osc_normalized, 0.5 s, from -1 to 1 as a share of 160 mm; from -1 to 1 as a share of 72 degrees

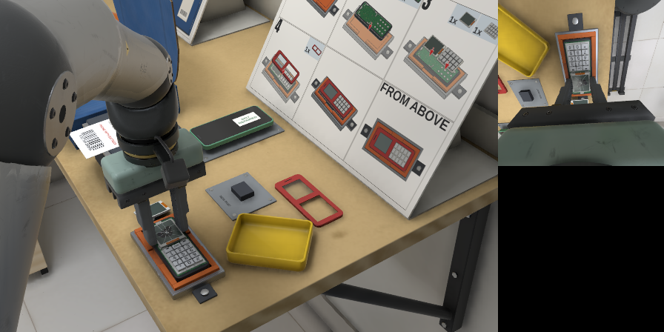R 404 397 33, 0 0 -100, -100 0 0, 33. Camera 213 -173 571, 39 69 -61, 85 -52 -5

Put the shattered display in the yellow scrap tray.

[0.370, -0.269, 0.179, 0.000, 0.000, 0.000, 0.58]
